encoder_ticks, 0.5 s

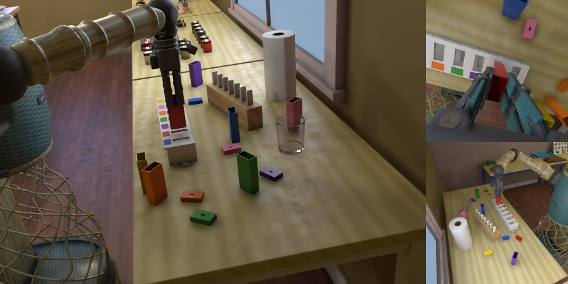R joints 115 51 76 113 107 90 -129, 663 -210 167, 0 0 -100, 15 -99 0, 24. Torso joints 554. Camera 802 -1383 604, -3 89 -45, 99 -2 -11
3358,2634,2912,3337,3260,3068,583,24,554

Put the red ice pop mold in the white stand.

3335,2637,2893,3351,3231,3036,589,19,554
